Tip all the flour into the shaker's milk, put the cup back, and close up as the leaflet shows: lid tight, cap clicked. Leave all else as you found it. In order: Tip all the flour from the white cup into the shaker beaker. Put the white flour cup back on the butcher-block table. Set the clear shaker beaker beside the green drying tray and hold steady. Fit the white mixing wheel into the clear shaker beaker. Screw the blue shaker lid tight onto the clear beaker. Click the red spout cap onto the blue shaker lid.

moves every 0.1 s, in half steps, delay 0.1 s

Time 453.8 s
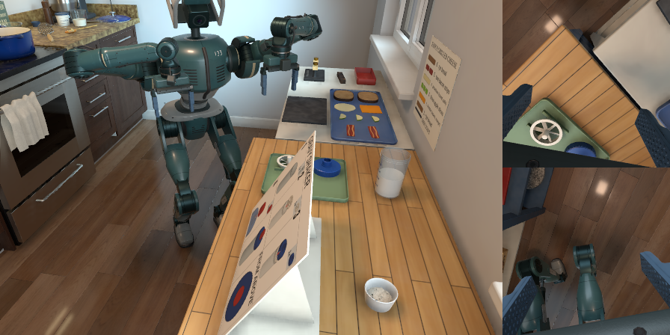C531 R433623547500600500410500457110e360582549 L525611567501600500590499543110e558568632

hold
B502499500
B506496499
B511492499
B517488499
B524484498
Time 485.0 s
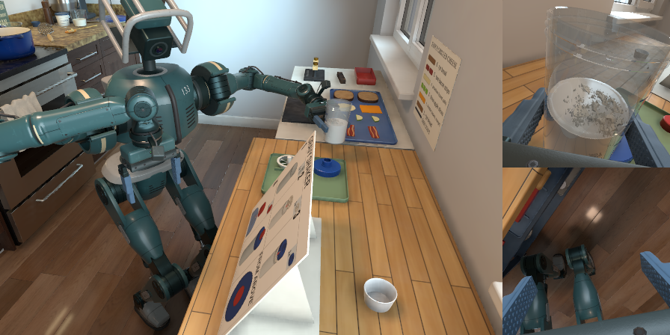C531 R446623431500600500428500431110e375582409 L571629534540521411409500459077e494619634

B486518579
B485517580
B486517579
B487516574
B488516570
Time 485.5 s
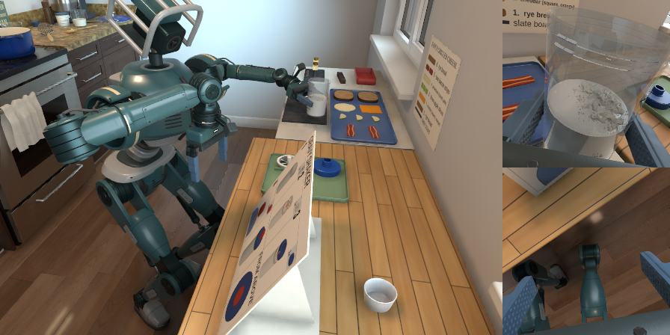C531 R475623456500600500452500412110e414582414 L564629592565521427425500434077e461619664

B489515565
B490513559
B491511552
B492510544
B494509536
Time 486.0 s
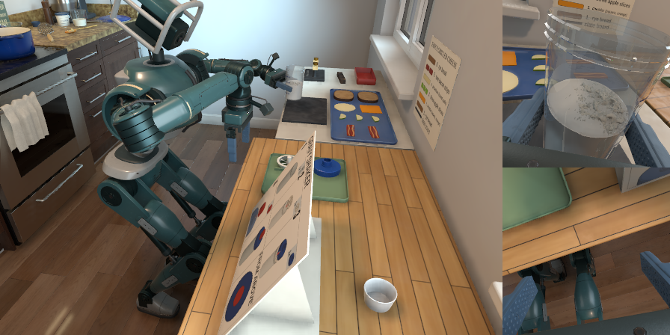C531 R492623481500600500474500403110e443582426 L547629634580521444443500418077e429620680

B495506527
B497504517
B499502508
hold
hold
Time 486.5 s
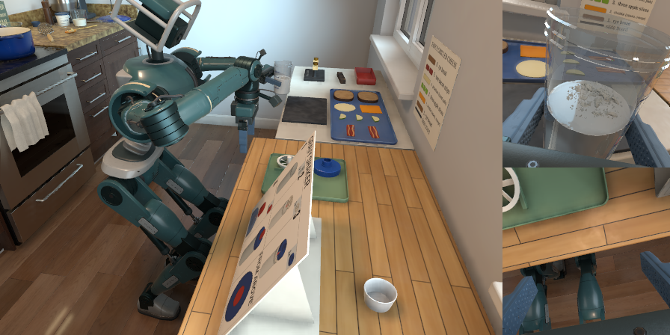C531 R497623492500600500483500401110e453582432 L537629649585521452451500413077e416619684

hold
hold
R501500503500502500460 L497504486500502500500
R505502504500502500460 L493508468500506500500
R510504508500504500460 L490516439500510500500
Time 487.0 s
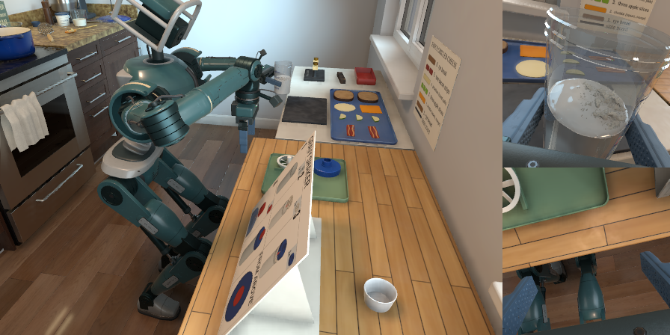C531 R497623492500600500482500402107e453582432 L537629648585521451450500413077e417619684

R512504513500508500460 L490520416500514500500
R519506518500512500460 L493520402500518500500
R524506521500514500460 L494516398500518500500
R527508525500516500464 L497512395500518500500
R530510528500518500500 L499508396498518499500
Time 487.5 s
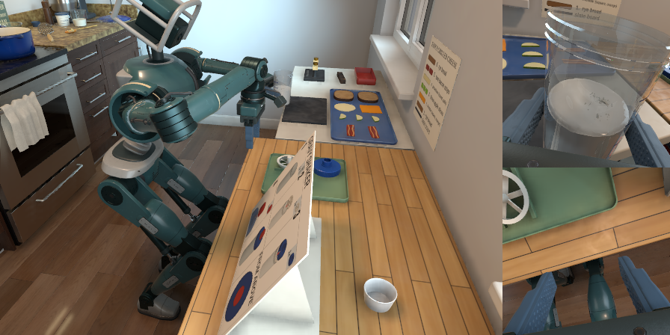C531 R501625496500600500474500403062e458581436 L535634625578521440439500421077e424616686

R533512531500518500500 L504504395498518499500
R533512531500518500500 L506502400500518500500
R529512525501518498500 L505502410501516498500
R524510521501514498500 L504500425500514500500
R520508520500512500500 L504498436498512499500
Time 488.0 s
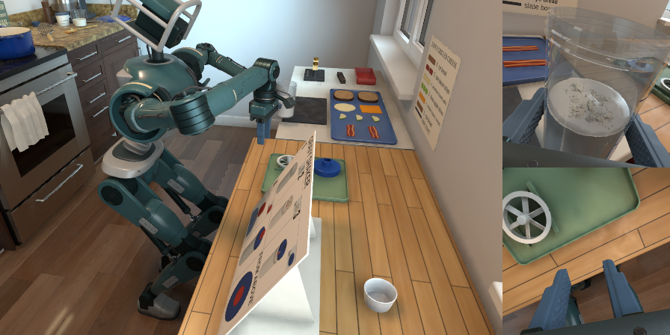C531 R510628504500600500458500409035e467580443 L537636599567521429427500432077e447608688

R522510521500514500500e518492521 L505500434500510500500
R524512521500514500500e509492510 L505502427500510500500e569508480
R526510522501514498500e522498523 L506504417500514500500e580510473
R529516525500518500500 L505510402499516502500e595508462
R532520529500520500500 L506506396500518500500e601496449
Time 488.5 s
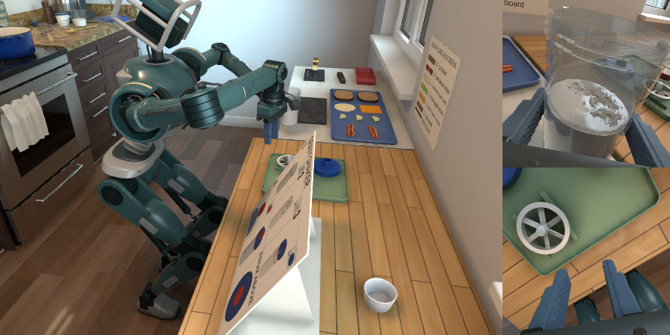C531 R516630510500600500447500415035e472579449 L538637580558521422420499440077e466608683

R530520528500520500500 L505510398501518498500e594496445
R528520527500518500500 L504516401499518497500e589498436
R528520523501516498500 L501522409498516499500e576506436
R523518519499514497500 L500526423500514500500e558516444
R517514517500512500500 L499528451500508500500e535524462
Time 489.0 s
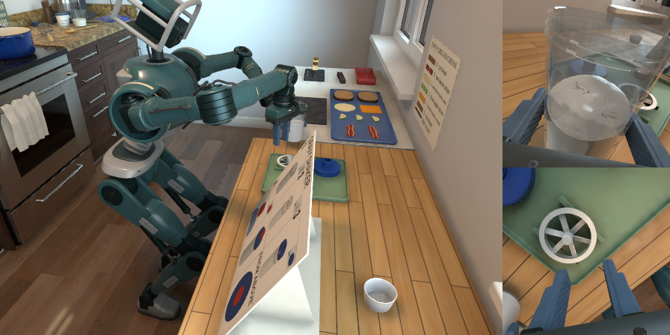C531 R524636517500600500433500426035e479581457 L540641553545520413411500454077e491608668

R512510513500508500500 L500526477500504500500e516524480
R508506507500506500500 L500518494e502522494
R506504506 L500512500
R503502503
hold
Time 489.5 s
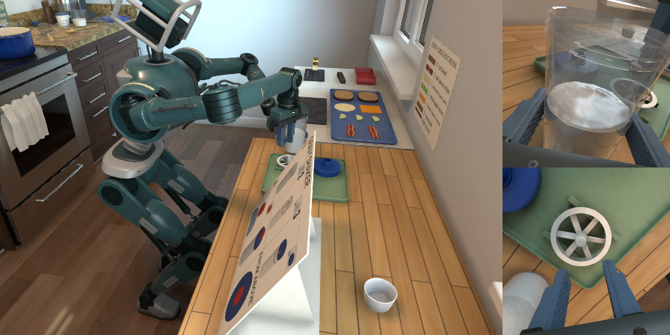C531 R528638520499600500427500432035e482582461 L540647546541520411409500458077e496614662

hold
hold
hold
hold
hold
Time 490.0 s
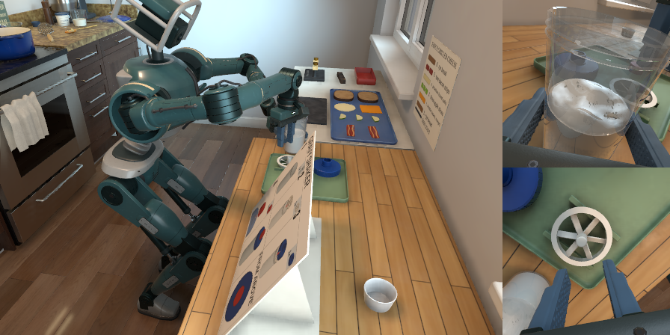C531 R528639520500600500427500431035e482582461 L540647545541520411409500458077e496614662

hold
hold
hold
hold
hold
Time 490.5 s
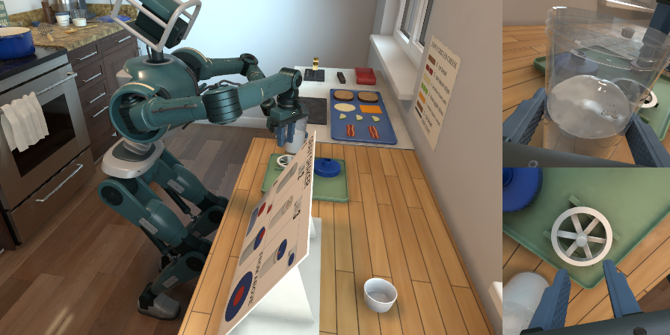C531 R528639520500600500427500431035e482582461 L540647545541520411409500458077e496614662

hold
hold
hold
hold
hold
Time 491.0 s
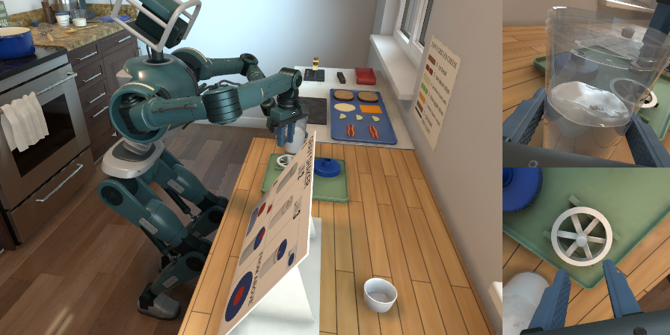C531 R528638520500600500427500431035e482582461 L540647545541520411409500458077e496614662

hold
hold
hold
hold
hold
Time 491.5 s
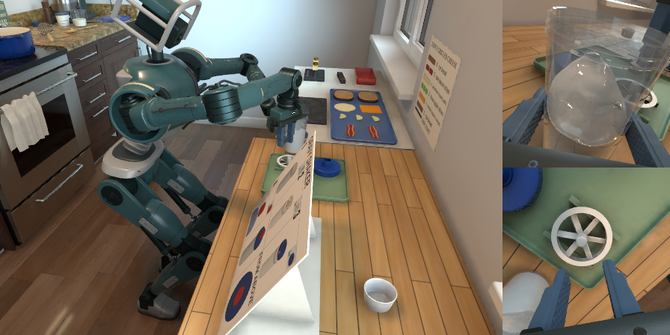C531 R528638520500600500427500431035e482582461 L540647545541520411409500458077e496614662

hold
hold
hold
hold
hold
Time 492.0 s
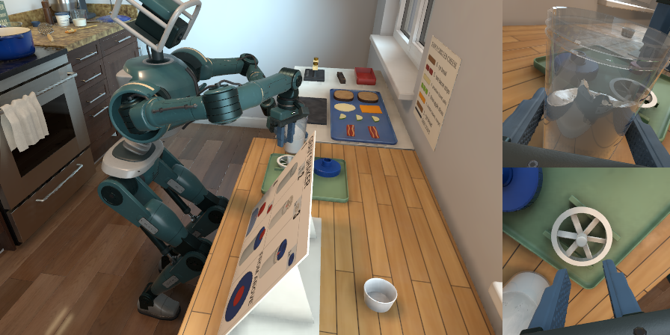C531 R528638520500600500427500431035e482582461 L540647545541520411409500458077e496614662

hold
hold
hold
hold
hold
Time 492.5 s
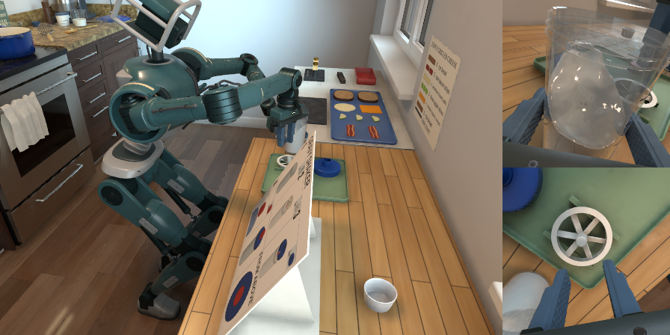C531 R528638520500600500427500431035e482582461 L540647545541520411409500458077e496614662

hold
hold
hold
hold
hold
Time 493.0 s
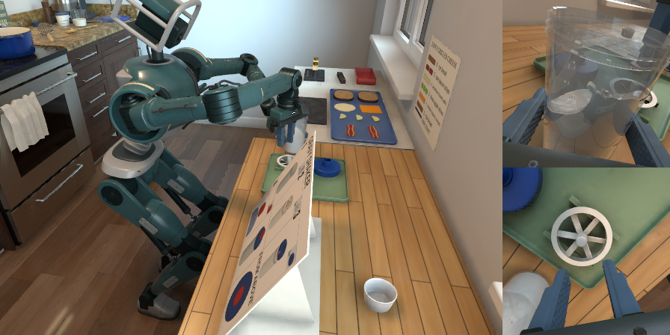C531 R528638520500600500427500431035e482582461 L540647545541520411409500458077e496614662

hold
hold
hold
hold
hold
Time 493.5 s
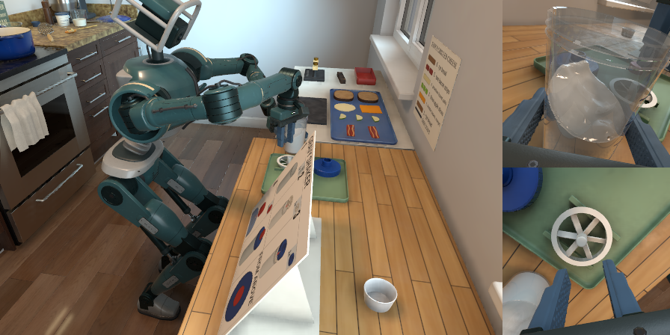C531 R528638520500600500427500431035e482582461 L540647545541520411409500458077e496614662

hold
hold
hold
hold
hold
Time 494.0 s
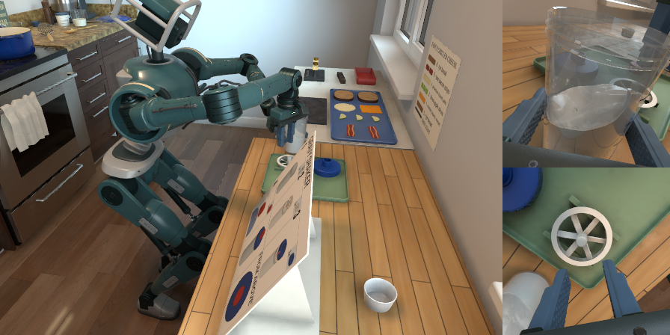C531 R528638520500600500427500431035e482582461 L540647546541520411409500458077e496614662

hold
hold
hold
hold
hold
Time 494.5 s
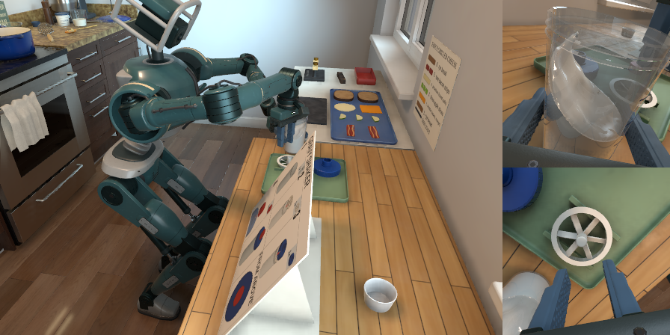C531 R528638520500600500427500431035e482582461 L540647546541520411409500458077e496614662

hold
hold
hold
hold
R503510497
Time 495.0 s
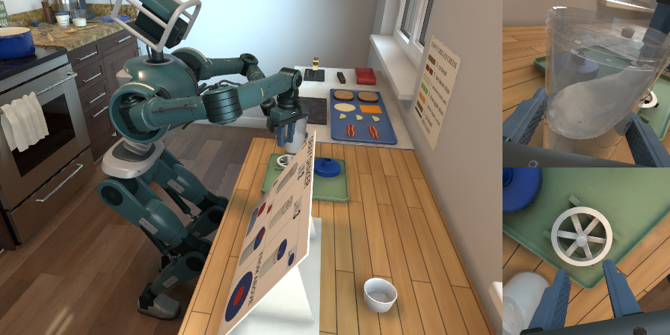C531 R528638520500600500427500431035e482582461 L540647546541520411409500458077e496614662

R507520492
R514532486
R517542483
R514546486
R507544492
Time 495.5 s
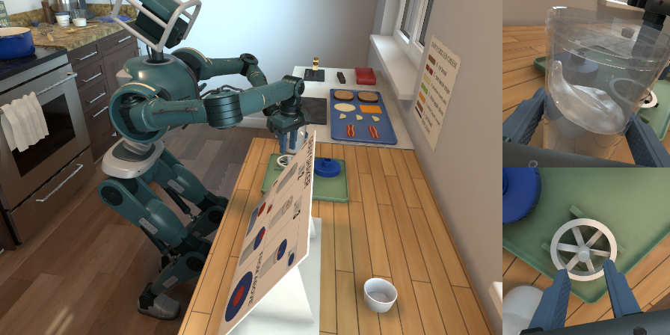C531 R530645518499600500427500431035e483586460 L540647546541520411409500458077e496614662

R503532497
R503520499
hold
hold
R499500502
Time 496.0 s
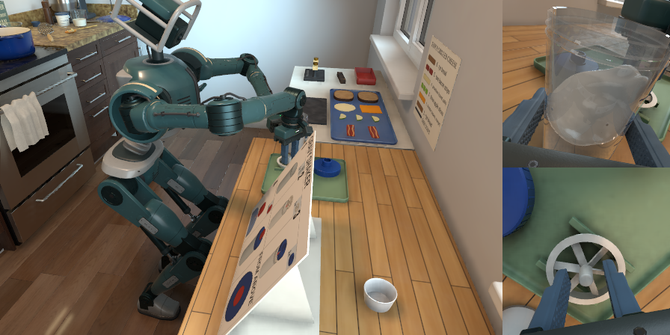C531 R531652516500600500427500432035e483589460 L540647546541520411409500458077e496614662

hold
hold
hold
hold
hold
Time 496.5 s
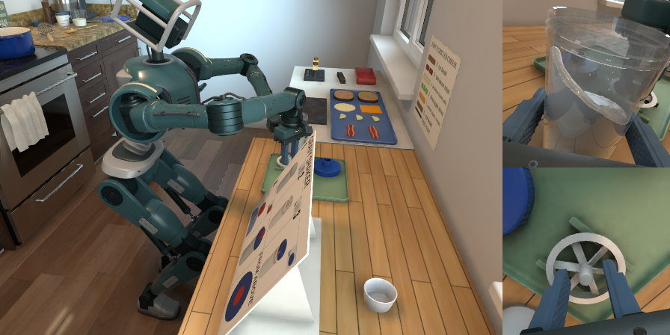C531 R531652517500600500427500432035e483589460 L540647546541520411409500458077e496614662

hold
hold
R500500500500500500465
hold
hold
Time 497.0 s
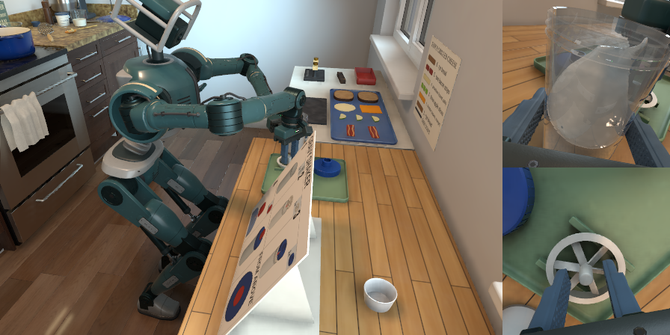C531 R531652517500600500427500431035e483589460 L540647546541520411409500458077e496614662

hold
hold
hold
hold
R500496500
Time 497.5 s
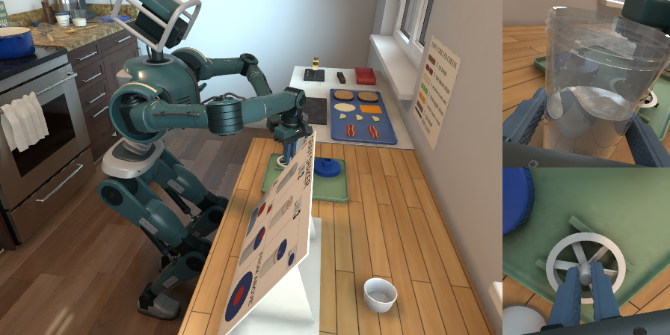C531 R531652517500600500427500432012e483589460 L540647546541520411409500458077e496614662

R500490500
R503476499
R504456495
R506436494
R508424495e492462505
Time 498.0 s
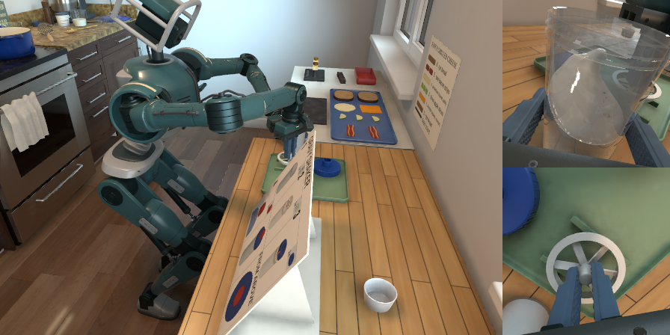C531 R532647516500600500427500432012e483587460 L540647546541520411409500458077e496614662

R512416502e495458515
R513414511e499460525
R514416526500502500500
R515424541
R516436557
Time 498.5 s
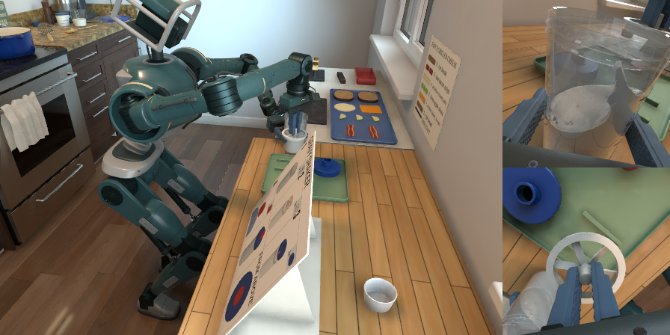C531 R534624518500600500427500432012e482577465 L540647545541520411409501458077e496614662

R516452567
R519470577
R520490581
R520508580
R522522576
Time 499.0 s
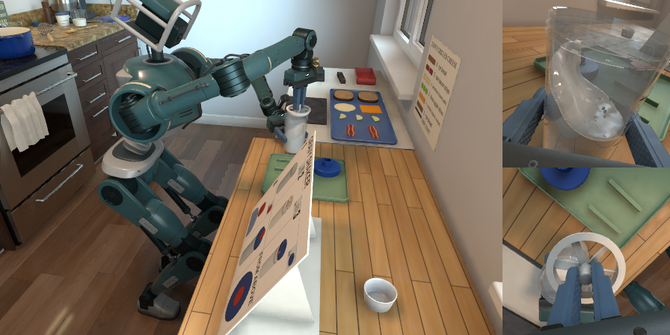C531 R538613537499600500427499432012e487573485 L540647545541520411409501458077e496614662

R517526559
R511522540
R506512519
R504506508
hold
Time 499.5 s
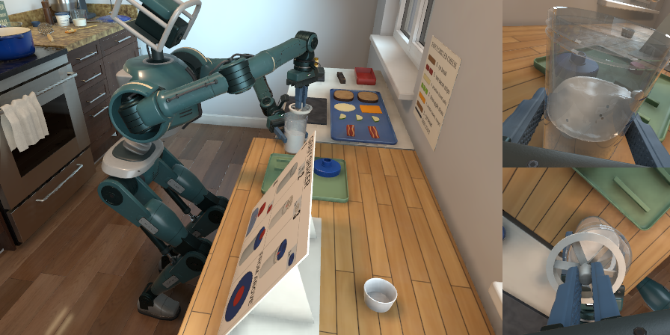C531 R542618551499600500427500432012e490576499 L540647545541520411409501458077e496614662

hold
hold
hold
hold
hold
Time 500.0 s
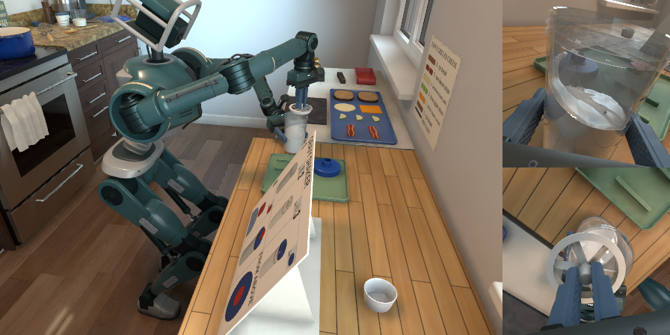C531 R542618551500600500427500432012e490576499 L540647546541520411409501458077e495614662

hold
hold
hold
hold
hold
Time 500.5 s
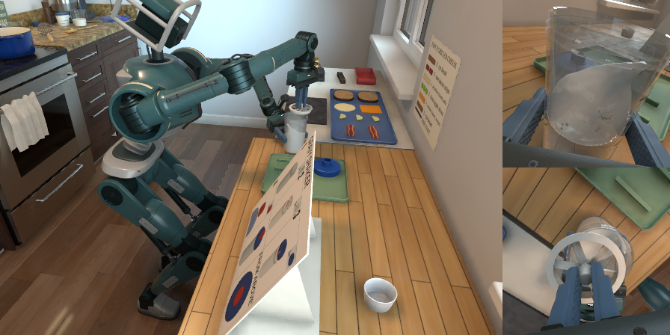C531 R542618551500600500427500432012e490576499 L540647546541520411409501458077e495614662

hold
hold
hold
hold
hold
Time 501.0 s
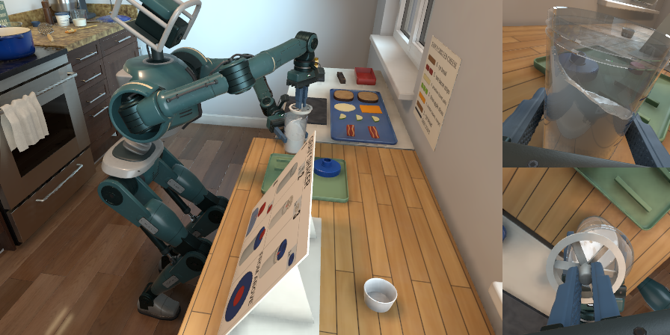C531 R542618551500600500427500432012e490576499 L540647546541520411409501458077e495614662

hold
hold
hold
hold
R494500498494500494500
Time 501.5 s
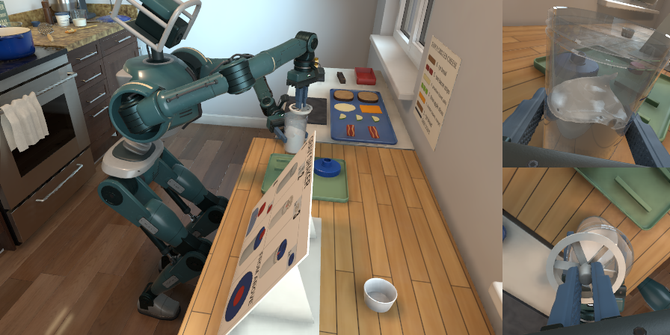C531 R542618551500600500427500432012e490576499 L540647546541520411409501458077e495614662

R491502497488500487500
R487502495483500483500
R485502495481500482500
R487504495482500485500
R491508497487500489500
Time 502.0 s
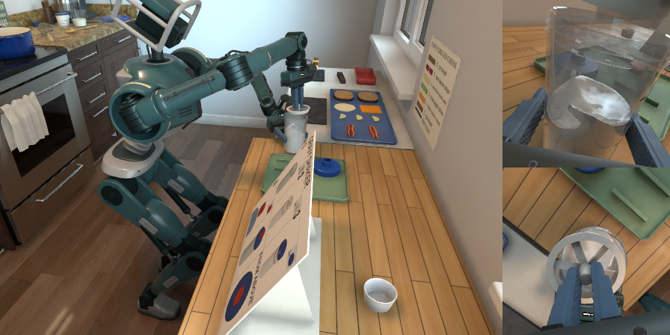C531 R539619550511599489427501432012e488572497 L540647546541520411409501458077e495614662

R494510500493500495500
R495512502e497496503
R496512505501500503500
R498510506505500504500
R499510504511500510500
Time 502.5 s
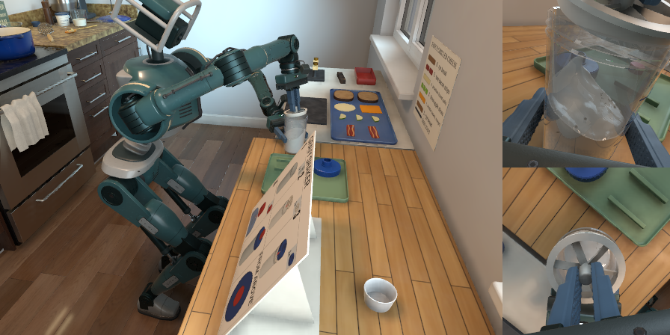C531 R538621550516597482426500432012e487570497 L540647546541520411409501458077e495614662

R499512502516500514500
R500512500517500517500
R501512498517498517500
R503510499514500514500
R503506499512500509500
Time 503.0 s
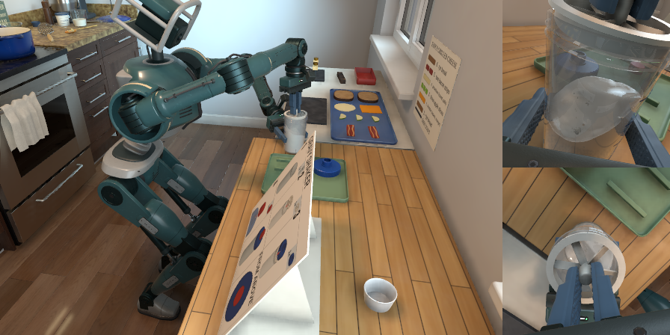C531 R538624550504600495427500432012e489575494 L540647546541520411409501458077e495614662

hold
R500502500501500503500
hold
hold
hold
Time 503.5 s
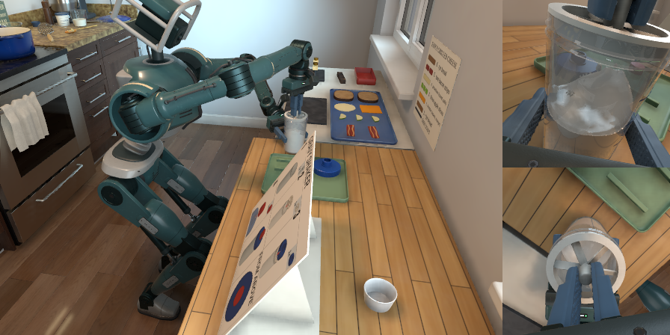C531 R538624549500600500427500432012e490577493 L540647546541520411409500458077e495614662

hold
hold
hold
hold
hold
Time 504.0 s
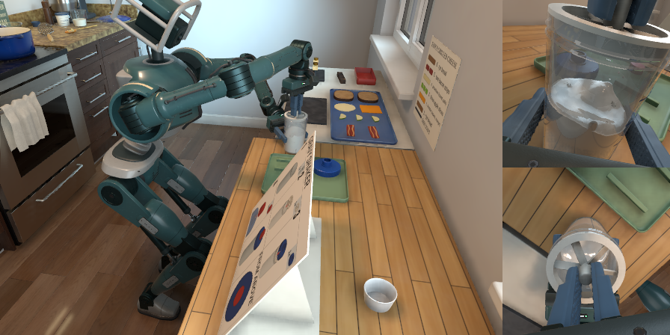C531 R538624549500600500427500432012e490577493 L540647546541520411409500458076e496614662

hold
hold
hold
hold
hold
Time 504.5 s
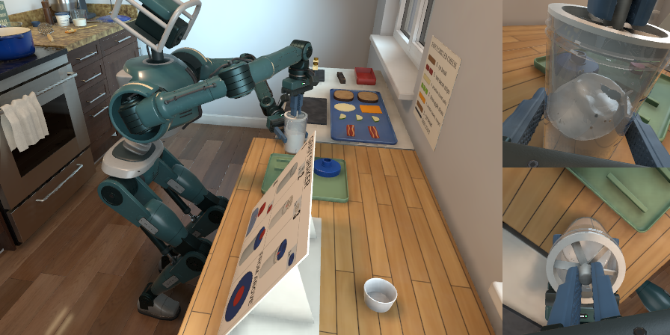C531 R538624549500600500427500432012e490577493 L540647546541520411409500458076e496614662

hold
hold
hold
hold
hold
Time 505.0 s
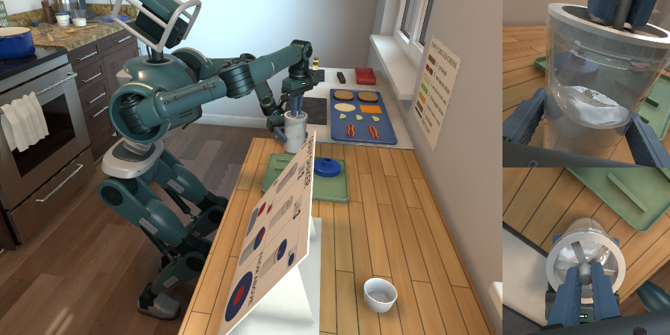C531 R538624549500600500427500432012e490577493 L540647546541520411409500458076e496614662

hold
hold
hold
hold
hold
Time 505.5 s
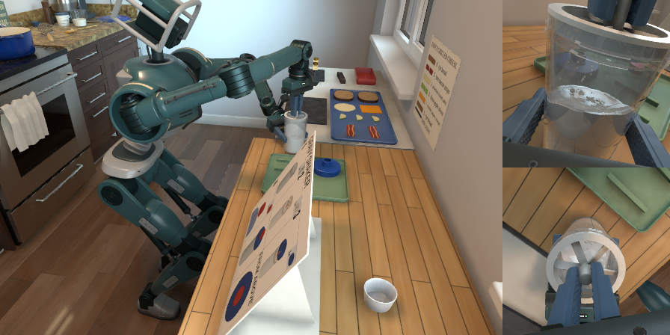C531 R538624549500600500427500432012e490577493 L540647546541520411409500458076e495614662

hold
hold
hold
hold
hold
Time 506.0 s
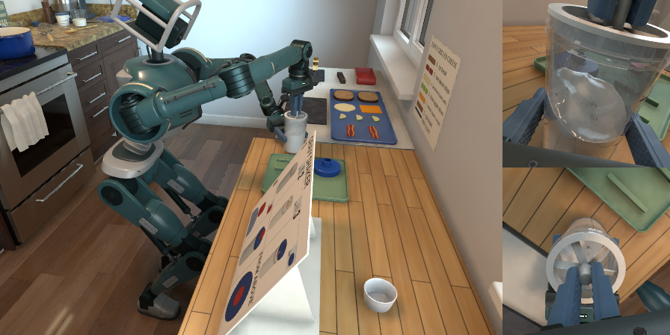C531 R538624549500600500427500432012e490577493 L540647546541520411409500458076e495614662

hold
hold
hold
hold
hold
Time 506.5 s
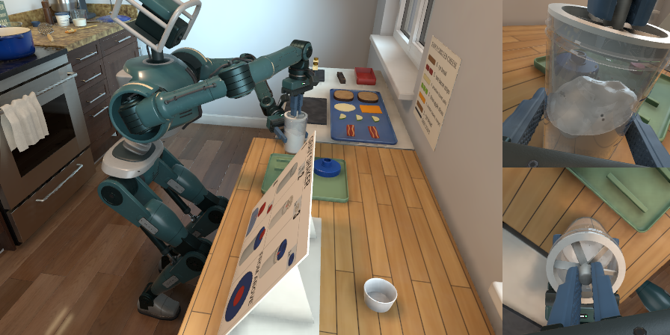C531 R538624549500600500427500432012e490577493 L540647546541520411409500458076e495614662

hold
hold
hold
hold
hold
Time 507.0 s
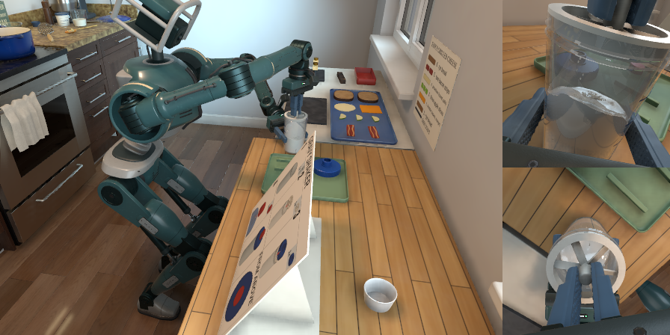C531 R538624549500600500427500432012e490577493 L540647546541520411409500458076e495614662

hold
hold
hold
hold
hold
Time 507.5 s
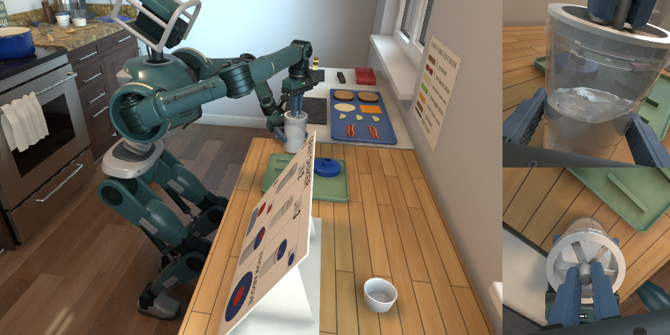C531 R538624549500600500427500432012e490577493 L540647546541520411409500458076e495614662

hold
hold
hold
hold
hold
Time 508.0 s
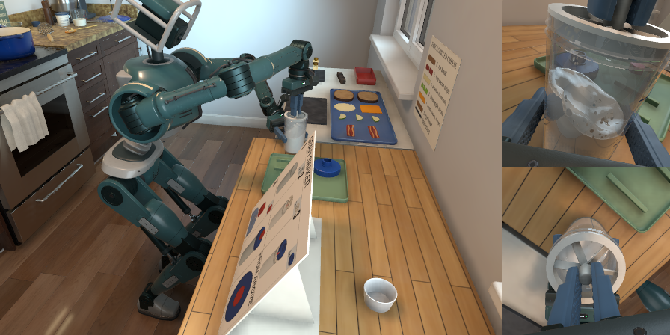C531 R538624549500600500427500432012e490577493 L540647546541520411409500458076e495614662

hold
hold
hold
hold
R500500500500500500540
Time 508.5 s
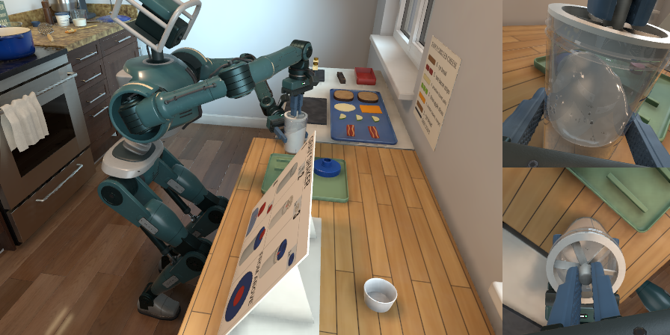C531 R538624549500600500427500432012e490577493 L540647546541520411409500458076e495614662

R500498500500500500540
R500496500500500500540
R502496501500500500540
R502494501500500500540
R503488499500500500540 L499506502
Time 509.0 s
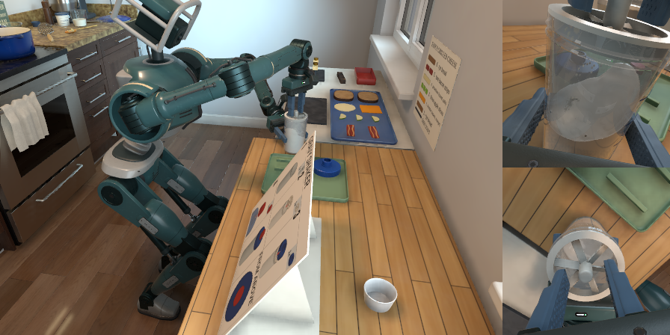C531 R538624549500600500427500432043e490577493 L540647546541520411409500458076e496614662

R507476492500500500540
R513470481500502500540
R526478458500504500540
R539496440500504500500
R542522426500506500500
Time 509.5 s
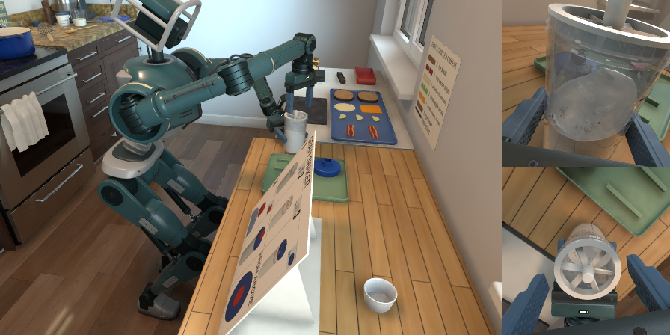C531 R541618545500600500426500433088e489575492 L540647546541520411409501458076e496614662

R542544419500506500500
R539562422500506500500
R536568428498506499500
R536568434498506499500
R536560443501506498500
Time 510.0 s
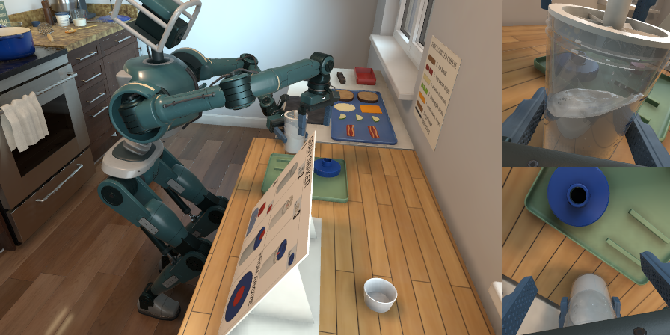C531 R552630525500600500422500437110e491583483 L540647546541520411409501458076e496614662

R528546459
R520530475498502499500
R510514491
hold
hold
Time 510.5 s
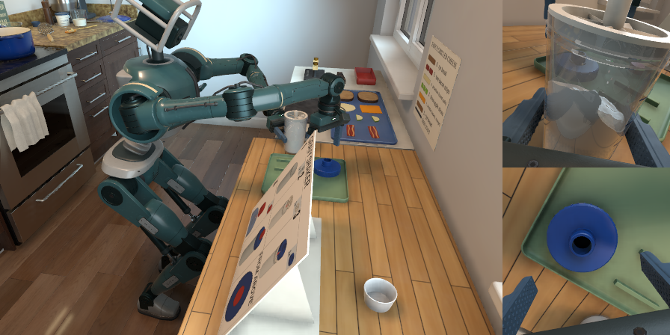C531 R559641515500600500420500440110e492589482 L540647546541520411409501458076e496614662

hold
hold
hold
hold
hold
